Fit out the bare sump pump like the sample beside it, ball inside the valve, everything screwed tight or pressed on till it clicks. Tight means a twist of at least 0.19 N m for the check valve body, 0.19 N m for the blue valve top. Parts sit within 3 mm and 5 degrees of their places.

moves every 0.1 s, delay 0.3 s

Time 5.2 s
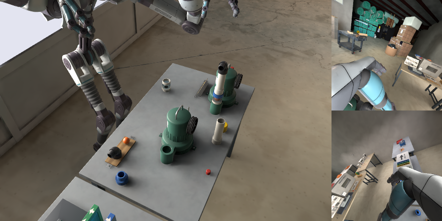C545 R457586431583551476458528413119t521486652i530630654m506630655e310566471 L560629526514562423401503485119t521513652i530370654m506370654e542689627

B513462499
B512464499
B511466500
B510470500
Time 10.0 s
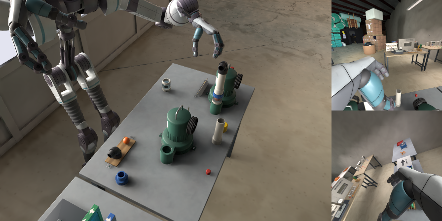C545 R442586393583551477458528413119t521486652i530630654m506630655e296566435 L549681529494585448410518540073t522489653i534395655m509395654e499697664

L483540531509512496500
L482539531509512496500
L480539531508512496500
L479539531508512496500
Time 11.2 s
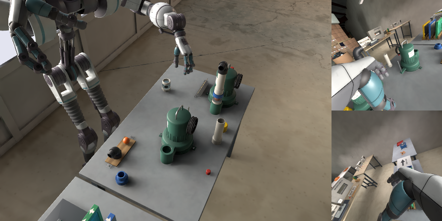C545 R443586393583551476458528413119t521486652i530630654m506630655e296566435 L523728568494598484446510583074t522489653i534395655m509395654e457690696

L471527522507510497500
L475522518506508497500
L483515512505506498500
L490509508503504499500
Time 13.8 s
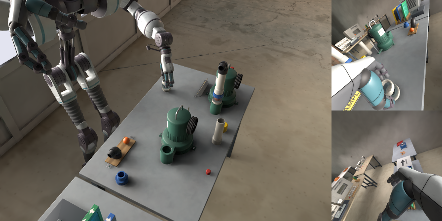C545 R442586393583551476458528413119t521486652i530630654m506630655e296565435 L505764585499600500466499594061t521483653i534401655m509401654e438688702

Lt500489500i500511500m500511500
Lt500497499i500502499m500501499
Lt501486496i499505498m500505497
Lt502474493i499509497m500510496
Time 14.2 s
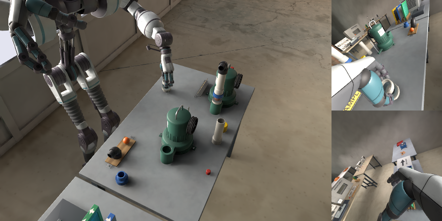C545 R442586393583551476458528413119t521486652i530630654m506630655e296565435 L505764584499600500466499594044t521475654i534411655m509410655e438688702

L500499500t502472492i498512497m500512496
L499496499t502472493i498515497m500515496
L497493498
L492489495500501500500
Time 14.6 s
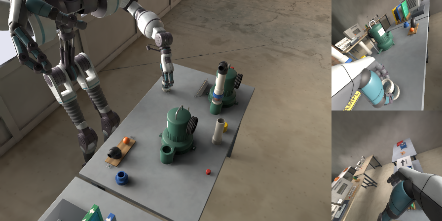C545 R443586393583551476458528413119t521486652i530630654m506630655e296566435 L505764585499600500466499594042t522472653i534411654m509409654e438688702

L486485490500502500500
L479483481500503500500
L476483472500503500500
L477486463500504500500
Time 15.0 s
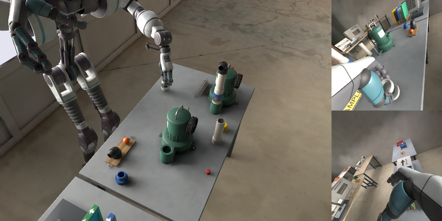C545 R443586393583551476458528413119t521486652i530630654m506630655e296565435 L502760582499600500467500594042t522472653i534411654m509410654e438687702

L480490457500505500500e522529478
L485494452500505500500
L489494448500504501500
L491492447500504501500
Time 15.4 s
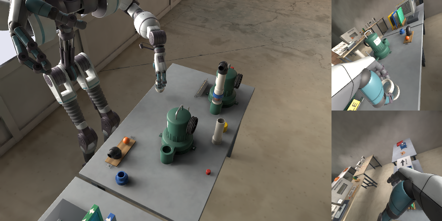C545 R442586393583551476458527414119t521486652i530630654m506630655e297565435 L493754568500600501472499596042t522472653i534411654m509410654e443695697

L491490447499504501500e529542453
L490487448499504500500e523542449
L489484448499504500500
L487480450499504500500
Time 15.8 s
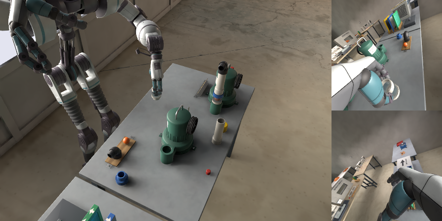C545 R443586393582551476458527414119t521486652i530630654m506630655e297565435 L489751547499600501478499598042t522472653i534411654m509410654e456711681

L486480452500504501500
L488479452499504501500
L491479451499504500500e519525436
L495483450499504500500e517521435
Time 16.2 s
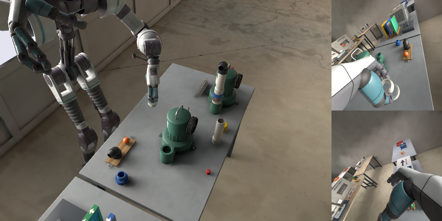C545 R442586393583551476458527414119t521486652i530630654m506630655e297565435 L484744527499600501483499599042t522472653i534411654m509410654e466726658

L499486449500504500500e518516435
L505491448500504501500
L510494447499504501500
L514497448499504500500
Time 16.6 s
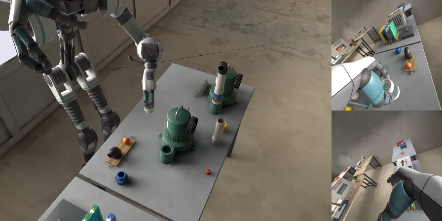C545 R442586393583551476458527414119t521486652i530630654m506630655e297565435 L482737506500600501489499599042t522472653i534411654m509410654e475735631

L516497448499504500500
L519498449499504500500
L521499449499504500500
L524501451499504500500e511493455
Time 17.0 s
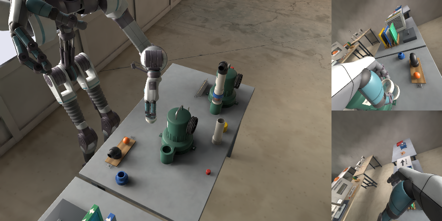C545 R443586393583551476458527414119t521486652i530630654m506630655e297565435 L487735485499600501495499600042t522472653i534411654m509410654e482736608

L526503453499504500500
L526505457499504499500
L525507462499503499500
L520508470499502500500
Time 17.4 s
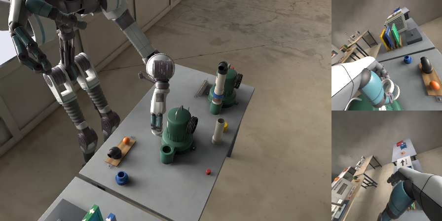C545 R442586393583551476458527414119t521486652i530630654m506630655e297565435 L497736465498600501501499600042t522472653i534411654m509410654e488733589

L515508479499502500500
L509507489
L505505495
L502503499
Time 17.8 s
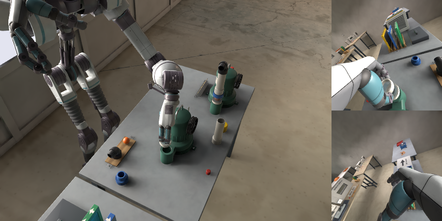C545 R443586393583551476458528414119t521486652i530630654m506630655e297565435 L505739452498600501505499600042t522472653i534411654m509410654e492729578

hold
hold
L500500500
hold
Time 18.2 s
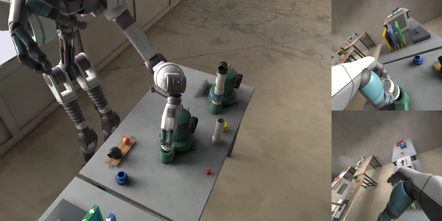C545 R442586393583551476458528413119t521486652i530630654m506630655e296566435 L506740450499600501505499600042t522472653i534411654m509410654e492728578

hold
L500501501
hold
L499502501
L499503502499500500500
L499504502
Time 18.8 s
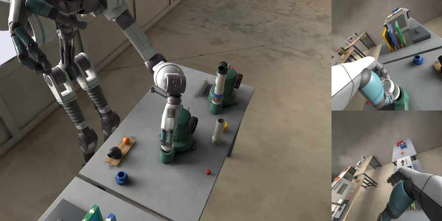C545 R442586393583551476458528413119t521486652i530630654m506630655e296566435 L506741450499600501505499600042t522472653i534411654m509410654e492729578

L499504502499500499500
L499504501
L499507501
L500509501
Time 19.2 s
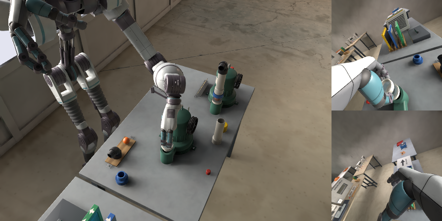C545 R443586393583551476458528413119t521486652i530630654m506630655e296566435 L506742451500600500505500600042t522472653i534411654m509410654e491729579

L500510500
L500508500
L500506500
L500504500
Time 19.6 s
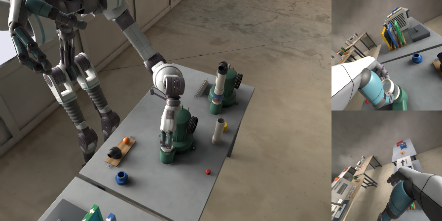C545 R442586393583551476458528413119t521486652i530630654m506630655e296566435 L506745451500600500505500600042t522472653i534411654m509410654e490730581

hold
hold
hold
L500502500500522500500e515489496
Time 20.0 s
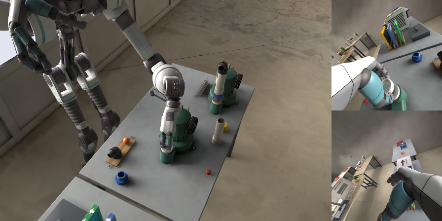C545 R442586394583551476458528413119t521486652i530630654m506630655e296566435 L506747451500600499505501600042t522472653i534411654m509410654e489731581

L501502500500544500500
L502502500500556500500e535469476
L502502500501557500500
L501502499501557500500
L501502499501557500500
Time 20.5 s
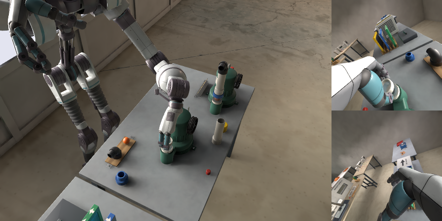C545 R442586394583551476458527413119t521486652i530630654m506630655e297565435 L506747451501600499542501591042t522473653i533412654m509410654e499723577

L500502499501556501500
L500502498501555500500e511461450
L499502498501554500500e519448454
L499502498501554499500e521441458
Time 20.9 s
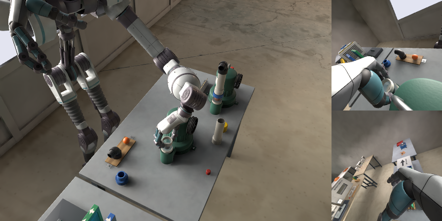C545 R442586393583551476458527414119t521486652i530630654m506630655e297566435 L506747451501600498594500534042t522473653i533412654m509410654e507709560

L500502499501555499500e510450458
L499502499501556499500e500462460
L499501498501557499500e501459464
L498501498501556499500e504455471
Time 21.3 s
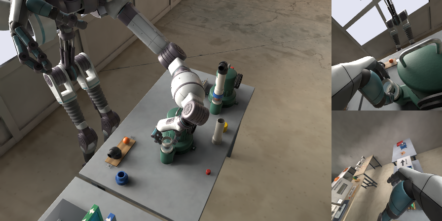C545 R443586394583551476458527414119t521486652i530630654m506630655e297565435 L507747451500600498592499460041t524473653i534412654m509411654e514689543

L499501499501539499500e503466481
L499501499501518500500
Lt498471492i499514497
hold
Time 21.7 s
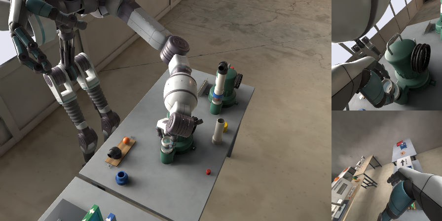C545 R443586393583551476458527413119t521486652i530630654m506630655e297565435 L506747451500600499538499408041t524473653i534412654m509411654e515674532

Lt498475494i499511498m499511497
Lt500490498i499505499m500505499
L499502500t501500500i499500500m500501500e503495500
L499502500500499500500t501501500i499499500m501500500e503494500
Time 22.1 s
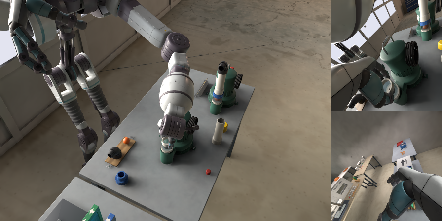C545 R443586393583551476458528413119t521486652i530630654m506630655e296565435 L507747451499600500531500405041t523473653i534412654m509411654e515673531

Lm500499500
L500501500500498500500t501500500i500499500
L501501500500497500500t500502500i500498500m500498500
L501501501500480500500t500506500i500494500m500494500
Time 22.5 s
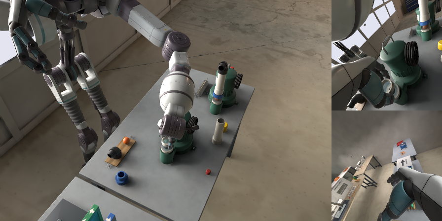C545 R442586393583551476458528413119t521486652i530630654m506630655e296566435 L506747451500600500532500405045t524476653i534410655m509410654e516671531

L500501501500459500500t498507500i500492500m500492500
L500501501500445501500t498504500i500495500m500495500e511519529
L501500501499441501500m500499500
L502499501499440501500
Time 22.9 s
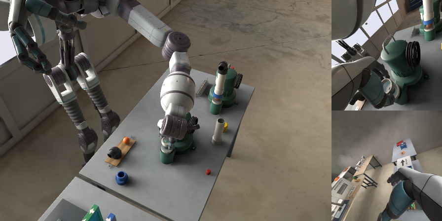C545 R442586393583551476458528413119t521486652i530630654m506630655e296566435 L506747451500600500549500413053t524479653i534406655m509405654e516675534

L500500502499440502500e518522557
L500500501499440502500
L500499501499440501500
L499500501499443501500e511516562
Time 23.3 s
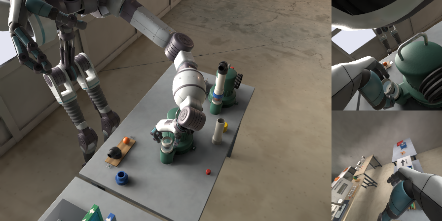C545 R443586393583551476458528413119t521486652i530630654m506630655e296566435 L507747451501600500597499476059t522482653i534402655m509403654e522683552

L499499501498447501500
L500499500498450501500
L498500500498452501500e492528543
L498500500498453501500e475548534
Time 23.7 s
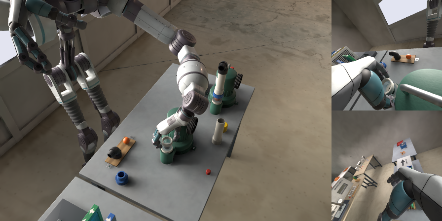C545 R443586393583551476458528413119t521486652i530630654m506630655e296566435 L506747451501600501584499554059t522482653i534402655m509403654e527688574

L498501500498452501500e461561525
L500499499498452500500e463550516
L500500500499451499500
L500499499500450498500
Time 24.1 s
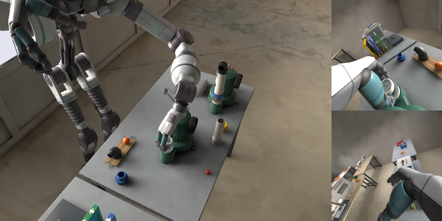C545 R443586393583551476458528413119t521486652i530630654m506630655e296566435 L506747451499600501533500595059t522482653i534402655m509403654e519704588

L499500499500448499500
L500500499500445499500
L500500499500447499500t499497500i500502500m500502500
L499499499500466498500t500494500i500506500m500506500
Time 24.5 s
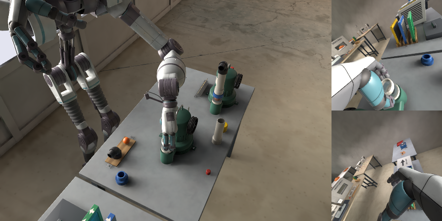C545 R442586394583551476458528413119t521486652i530630654m506630655e296566435 L506747451498600500465499594059t522482653i534402655m509403654e506718587

Lt500491500i500509500m500509500
Lt500489500i500511500m500510500
L500500500501506499500t500494500i500507500m500502500
L500500500501526499500t500490498i499503499m499504498
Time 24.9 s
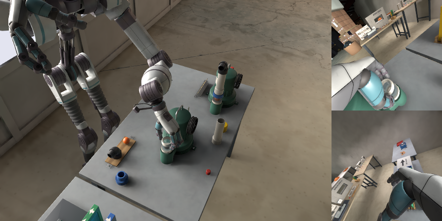C545 R442586393583551476458528414119t521486652i530630654m506630655e296566435 L506747451499600499419500559051t522478653i534406655m509406654e495726578

L500501501500546499500t501479495i498507498m499509496e536476532
L501500502499555500500t502472492i498511497m499513495
L502499502499554501500
L502499501499551501500t501472493i499514497m500516496
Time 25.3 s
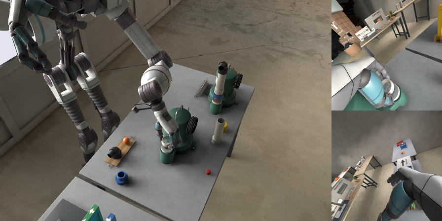C545 R442586393583551476458528413119t521486652i530630654m506630655e297566435 L506747451500600500434500575044t522475653i534411655m509410654e502722583

L502499500499548501500t500472493i499515497
L502499500500546501500
L501499499500546501500t499472492e520472482
L501499500500546501500
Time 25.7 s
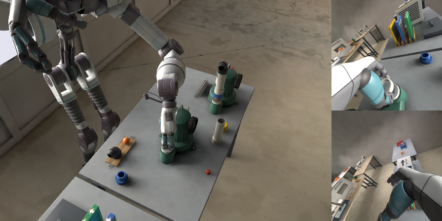C545 R443586394583551476458527413119t521486652i530630654m506630655e297566435 L506747451501600500502500600041t524473653i534412654m509410654e515709589

L502499500500547501500
L501499499501549501500
L501499499501553500500
L501500499501556500500
